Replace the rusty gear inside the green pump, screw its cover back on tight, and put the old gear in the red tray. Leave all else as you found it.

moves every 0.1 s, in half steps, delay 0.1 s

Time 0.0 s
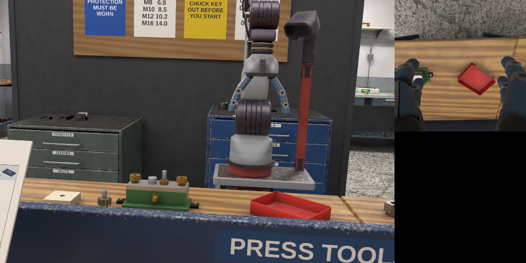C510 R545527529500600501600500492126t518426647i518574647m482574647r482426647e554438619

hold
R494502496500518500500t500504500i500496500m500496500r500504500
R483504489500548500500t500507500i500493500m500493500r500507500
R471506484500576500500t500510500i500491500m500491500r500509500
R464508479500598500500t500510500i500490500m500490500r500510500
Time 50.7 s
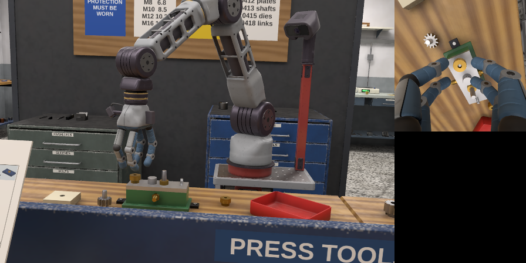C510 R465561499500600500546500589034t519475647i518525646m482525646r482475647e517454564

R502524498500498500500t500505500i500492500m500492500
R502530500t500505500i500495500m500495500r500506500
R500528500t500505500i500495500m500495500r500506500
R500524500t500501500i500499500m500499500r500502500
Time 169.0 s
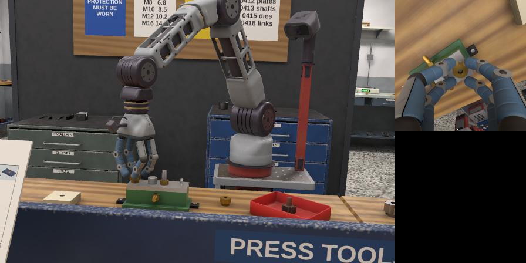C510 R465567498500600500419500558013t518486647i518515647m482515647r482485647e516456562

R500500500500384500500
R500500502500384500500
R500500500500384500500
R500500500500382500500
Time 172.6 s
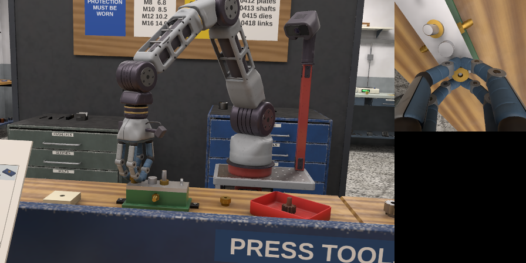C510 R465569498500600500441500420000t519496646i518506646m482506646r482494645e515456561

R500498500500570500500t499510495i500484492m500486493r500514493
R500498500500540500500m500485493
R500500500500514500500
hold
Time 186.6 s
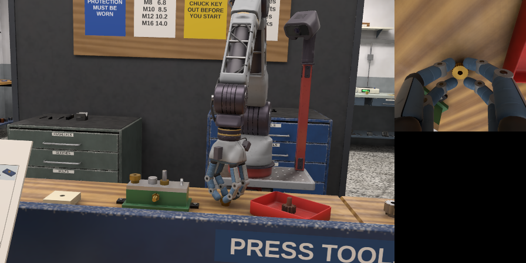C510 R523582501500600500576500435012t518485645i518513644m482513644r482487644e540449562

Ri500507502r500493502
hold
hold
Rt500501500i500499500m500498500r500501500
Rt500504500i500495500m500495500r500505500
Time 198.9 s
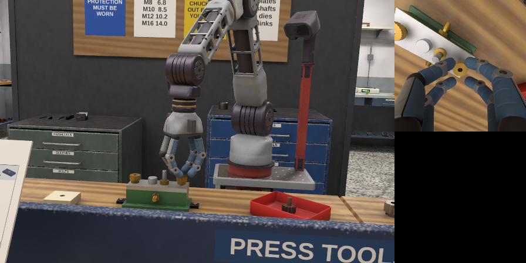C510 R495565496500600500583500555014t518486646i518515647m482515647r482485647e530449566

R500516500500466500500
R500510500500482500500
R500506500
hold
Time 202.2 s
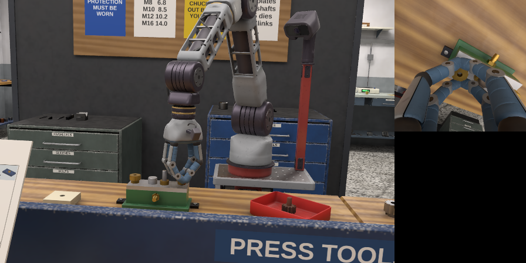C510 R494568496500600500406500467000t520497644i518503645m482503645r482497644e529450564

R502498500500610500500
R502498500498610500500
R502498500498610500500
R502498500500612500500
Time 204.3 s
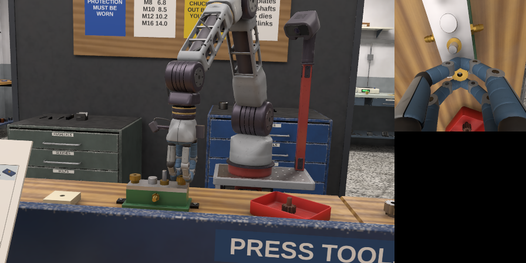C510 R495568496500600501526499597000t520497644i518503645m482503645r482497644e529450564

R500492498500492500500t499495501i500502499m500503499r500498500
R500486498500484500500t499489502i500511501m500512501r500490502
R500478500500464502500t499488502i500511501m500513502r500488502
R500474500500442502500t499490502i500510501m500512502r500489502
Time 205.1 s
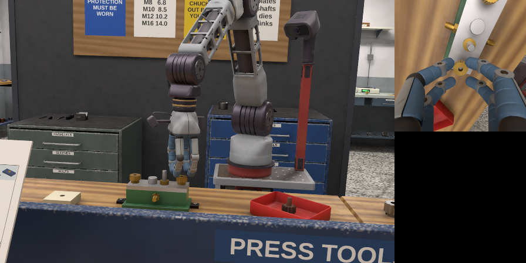C510 R495564496500600500461500592016t518484647i518516647m482517647r482484647e531449566

R500502500500382500500i500499500
R500500500500384500500
R500500500500384500500
R500500500500384500500
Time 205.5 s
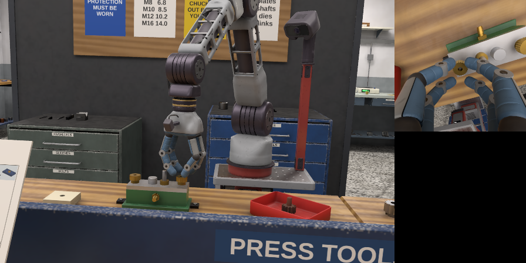C510 R495564496500600500404500529014t518486647i518515646m482515647r482485647e531449566

R500500500500384500500
R500500500500384500500
R500500500502382500500
R500500500502382502500
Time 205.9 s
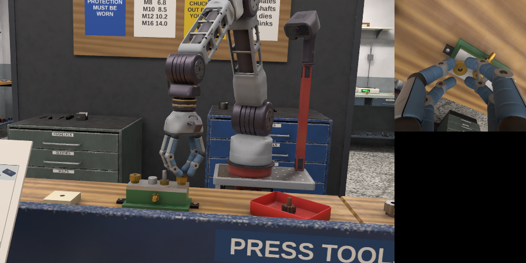C510 R495564496500600500416500446014t518486647i518515646m482515647r482485647e531449566

R500500500500384500500
R500500500500384500500
R500500500500384500500
R500500500500384500500
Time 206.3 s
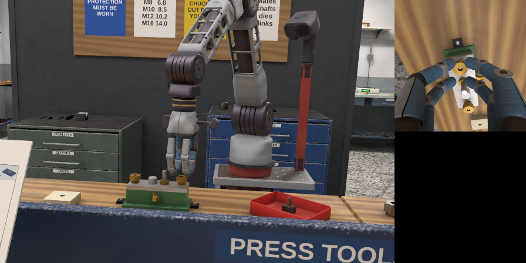C510 R495564496500600500488500401014t518486647i518515646m482515647r482485647e531449566

R500500500500382500500
R500500500500382502500
R500500500500384502500
R500500500502384500500
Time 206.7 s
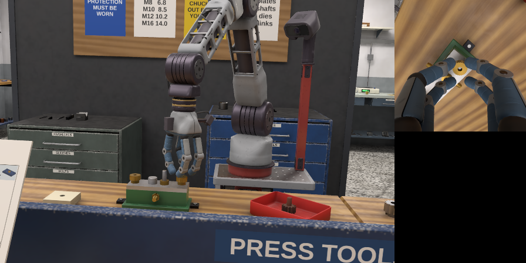C510 R495564496500600500560499420014t518486647i518515646m482515647r482485647e531449566

R500500500502384500500
R500500500500384500500
R500500500500382500500
R500504500500386502500
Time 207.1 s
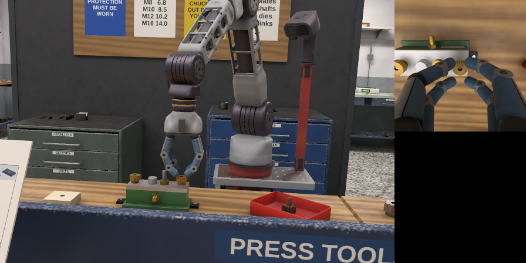C510 R495564496500600500600500505014t518486647i518515646m482515647r482485647e531449566

R500512500500404502500
R500518500500428500500
R500518500500452500500
R500514500500472500500
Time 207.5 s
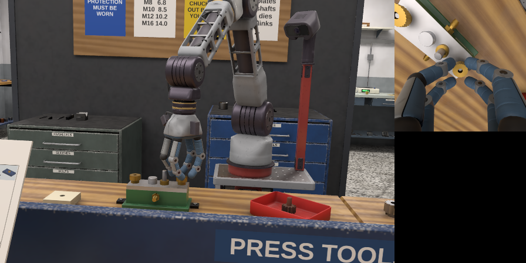C510 R495566496500600500572500569014t518486647i518515646m482515647r482485647e530449565

R500508500
R500504500
R500500500500500500500
hold
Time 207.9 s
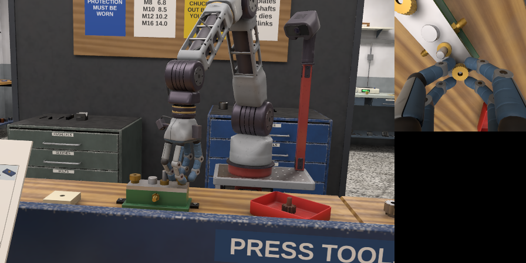C510 R495568496500600500563500578014t518486647i518515646m482515647r482485647e530450564

R500500500t500502500i500499500m500498500r500502500
Rt500506500i500496500m500495500r500506500
R500502502500502500500i500496500m500495500
Rt500506500i500495500m500495500r500506500
R500500500500502500500t500500499i500495500m500495500r500506500
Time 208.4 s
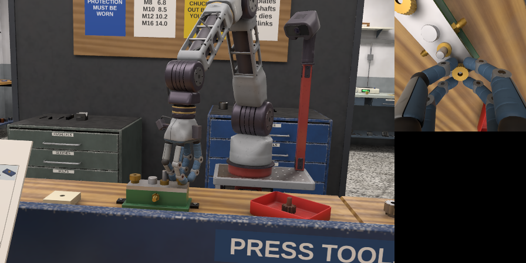C510 R495568496500600500563500578008t518489647i518513646m482512647r482488647e530450564

R500500500500506500500i500495500m500500499r500506499
R500500500500512500500i500495500m500500499
R500500500500526500500t500504499i500496498m500494498r500506497
R500500500500546500500t500510496i500489494m500484494r500514493
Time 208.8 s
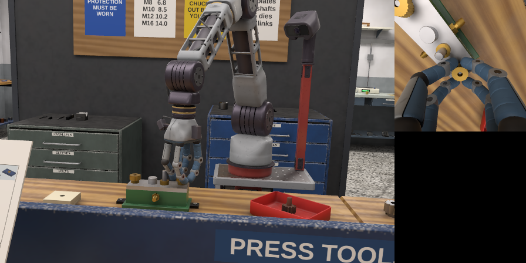C510 R495568496500600500567500574003t518489646i518508647m482510647r482492648e530450564

R500500500500574500500t500515493i500481489m500478489r500522488
R500500500500598500500t500510496i500486493m500484493r500517492
R500498500500608500500
R500498500500610500500t499510495i500485492m500486493r500515492
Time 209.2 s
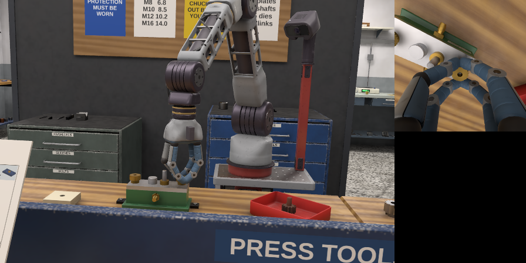C510 R495568496500600500591500541000t519494645i518506645m482504645r482497645e530450564

R500498502500612500500t499512494i500482490m500483491r500518490
R500498502498612500500t499514493i500480489m500481489r500520489
R500498502498610500500
R500498502500610498500
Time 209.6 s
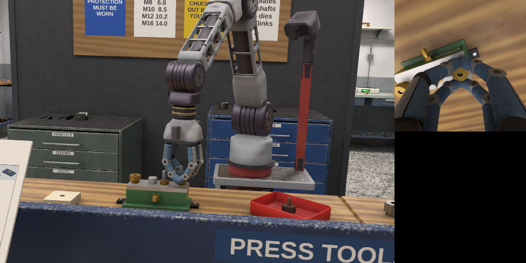C510 R495568496500600500592500460000t519494645i518506645m482504645r482498645e530450564

R500498502500610498500i500479489r500520488
R500498502500612500500
R500498500500612500500m500480489
R500498500498610500500
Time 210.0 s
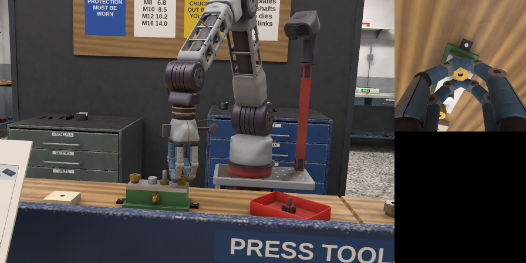C510 R495568496500600500523500403000t519497644i518503645m482504645r482498645e530450564

R500498500498610500500t499509496i500485492m500483491r500517491
R500498500500610500500t499511494i500483490m500481489r500519489
R500498500500610498500i500482490m500480489r500520489
R500498500498612500500t499512494
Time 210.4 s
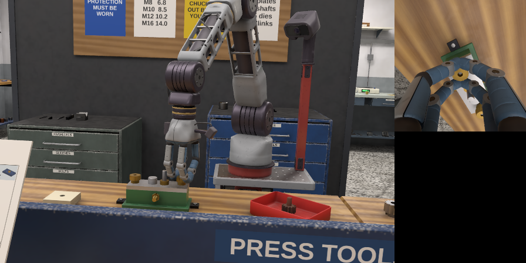C510 R495569496500600500445500417000t519497645i518503645m482504645r482498645e530450564

R500498500498612500500r500520488
R500500500500610500500m500480489
R500500500500610500500i500481490
R500498500498610500500
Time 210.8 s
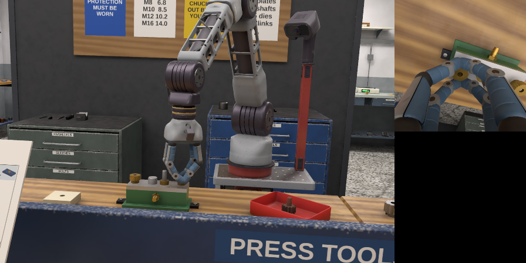C510 R495569496500600500401500485000t519497645i518503645m482504645r482498646e530450564

R500500500498610500500
R500500500500612500500i500481489m500479488
R500500500500612500500
R500500500498610500500
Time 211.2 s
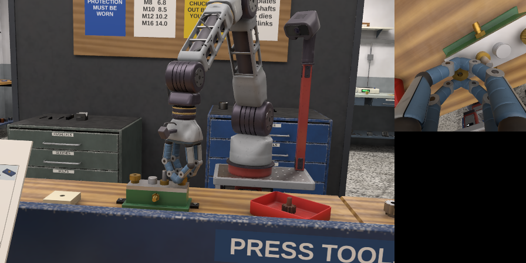C510 R495569496500600500422500562000t519496645i518503645m482504645r482498645e530450564

R500500500498610500500
R500500500500608498500
R500500500500592498500t499508496i500488494m500485493r500514493
R500500500500570500500
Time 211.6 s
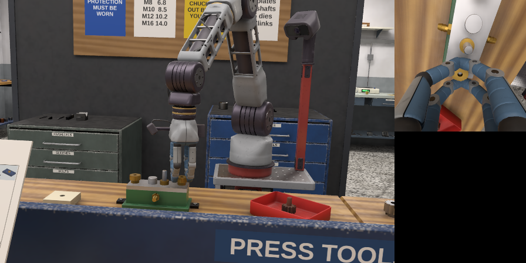C510 R495569496500600500492500600000t519496645i518503645m482504645r482498645e529450564

R500500500500540500500
R500500500500514500500
hold
hold
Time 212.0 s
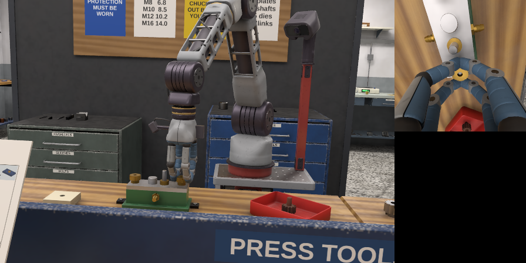C510 R495569496500600500525500597000t519497645i518503645m482503646r482498646e529450564

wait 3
R500502500i500487493
hold
Rt499509496i500486493m500484492r500516492
Rt499508496i500487493m500485492r500515492
Ri500488494m500486493r500514492
R500500500t499503498i500493496m500492495r500508495
R500500500500496500500t499495500i500504500m500503499r500497499
R500496500500490500500t499490501i500511501m500510501r500489501
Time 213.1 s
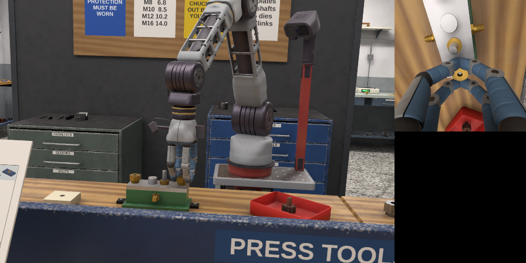C510 R495569496500600500525500597000t519496645i518503645m482503645r482497645e529450564

R500490500500484500500t499489502i500512502m500512502r500488502
R500482500500466502500t499490502i500512502m500512502r500488502
R500478500500442502500t500495501i500508501r500491501
R500484500500416500500t500499500i500501500m500501500r500498500
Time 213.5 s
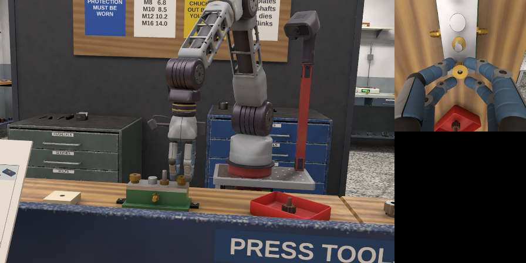C510 R495566496500600500505500600016t518484647i518516647m482515647r482485647e530449565

R500492500502396500500t500502500i500498500r500501500
R500498500502386500500m500498500
R500500500500384500500r500502500
R500500500500384500500
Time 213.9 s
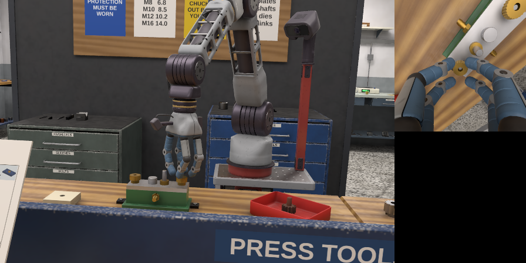C510 R495564496500600500433500574014t518485647i518515647m482515647r482484647e531449566

R500500500500382500500
R500500500500382500500
R500500502500384500500
R500500500500384500500
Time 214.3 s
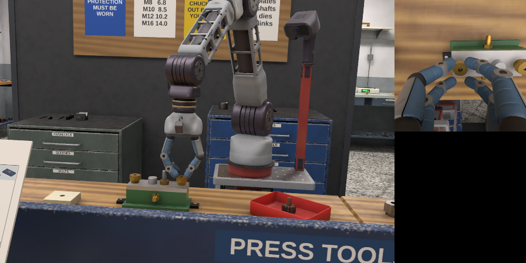C510 R495564496500600500400500496014t518485647i518515647m482515647r482485647e530449566

R500500500500384502500
R500500500500384502500
R500500500502382500500
R500502500502382500500
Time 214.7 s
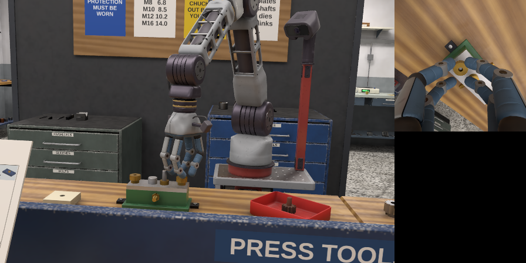C510 R495564496500600500438499421014t518485647i518515647m482515647r482485647e531449566

R500500500500384500500
R500500500500384500500
R500500500500384500500
R500500500500384500500
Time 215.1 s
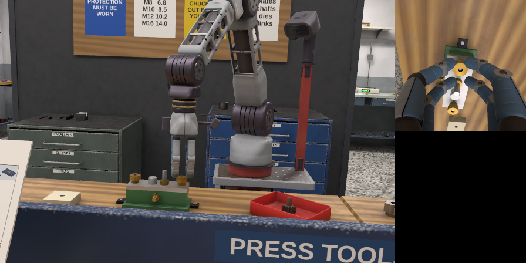C510 R495565496500600500521500402014t518485647i518515647m482515647r482485647e530449566

R500500500500382502500
R500500500502382502500
R500500500502384500500
R500500500500384500500
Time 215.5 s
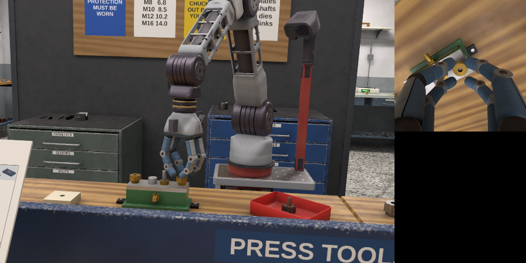C510 R495564496500600500588500453014t518485647i518515647m482515647r482485647e531449566

R500500500500384500500
R500500500500384500500
R500504500500386500500
R500510500500404502500
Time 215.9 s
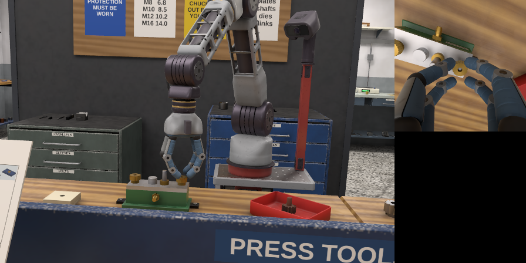C510 R495565496501600500593499537014t518485647i518515647m482515647r482485647e530449566

R500518500500426502500
R500520500500452500500
R500516500500474500500
R500508500500488500500
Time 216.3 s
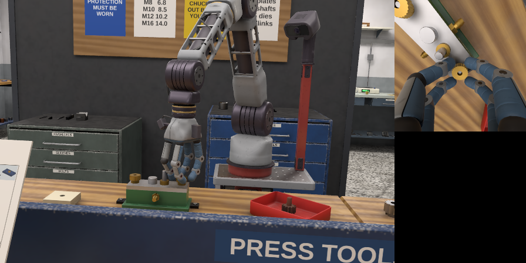C510 R495568496500600500565500576014t518485647i518515647m482515647r482485647e530450565

hold
hold
R500498500500502500500t500503500i500498500m500498500r500503500
Rt500506500i500495500m500495500r500506500
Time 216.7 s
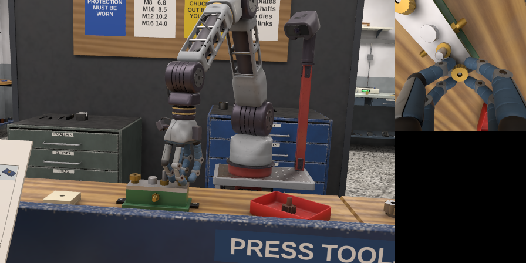C510 R495569496500600500562500578013t518485647i518515647m482515647r482485647e529450564

R500500498500502500500t500506500i500495500m500495500r500506500
R500500498500504500500t500506500i500495500m500495500r500506500
R500500500500506500500t500500499i500495500m500495500r500506500
R500500500500510500500i500494499m500499499r500505499
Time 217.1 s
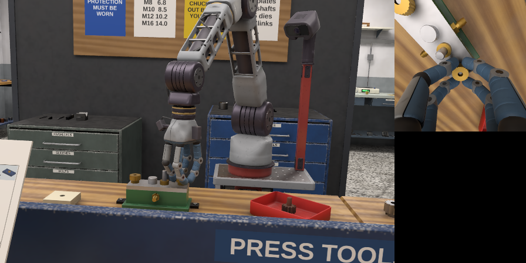C510 R495568496500600500564500577004t518491648i518510647m482510647r482491648e529450564

R500500500500526500500t500506498i500495498m500495498r500506497
R500500500500546500500t500511496i500489494m500488494r500512493
R500500500500574500500t500514494i500484491m500483492r500517491
R500500500500598500500
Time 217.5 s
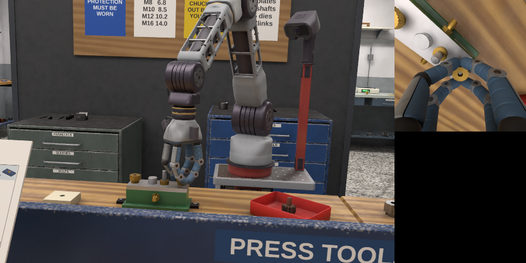C510 R495569496500600500582500557000t519494646i518507646m482506645r482495646e529450564

R500498500500608500500i500486493
R500498500500610500500t499511495i500485493m500487494r500514493
R500498500498612500500t499512494i500483491m500485492r500516491
R500498502498612500500t499514493i500480490m500483491r500517490
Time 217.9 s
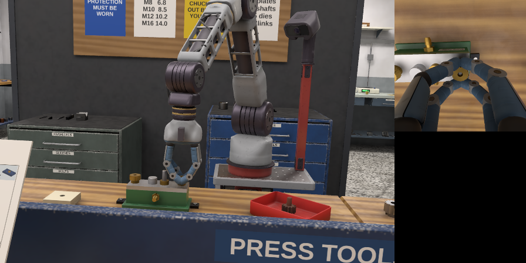C510 R495569496500600500598500481000t519495646i518507646m482504645r482498645e529450564

R500498502500610498500i500479489m500482490r500518489
R502498500500610498500
R502498500500612500500
R502498500498612500500
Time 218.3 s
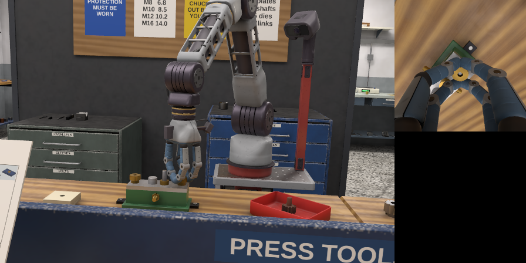C510 R495569496500600500552500415000t519495646i518506646m482503645r482498645e529450564

R500498500498610500500
R500498500500610500500
R502498500500612500500t499512494i500483491m500486492r500515491
R502498500498612500500t499510495i500485492m500488493r500513493
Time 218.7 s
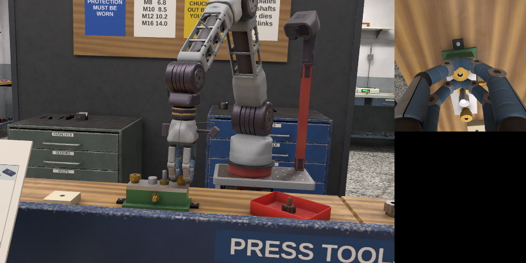C510 R495569496500600500472500404000t519495646i518506646m482504645r482498645e529450564

R502498500498610500500t499512494i500483491m500485492r500515492
R500498500500610500500t500514493i500480489m500483490r500517490
R500498500500612498500i500479489m500482490r500518490
R500498500498612500500t499512494i500482491m500485492r500515491
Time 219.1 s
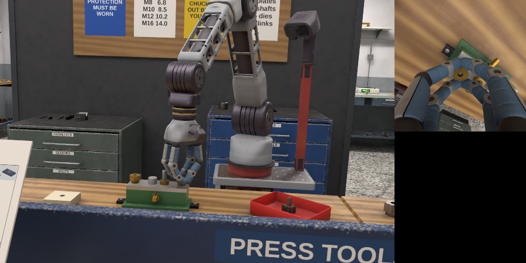C510 R495569496500600500411500455000t519496645i518507646m482504645r482498645e530450564

R502498500500610500500t499510495i500485492m500487494r500513493
R500498498500610500500t499512494i500482490m500485492r500515491
R500498500500612500500t499513493i500480489m500483490r500517490
R500498500498612500500t499514493i500479489m500482490r500518490
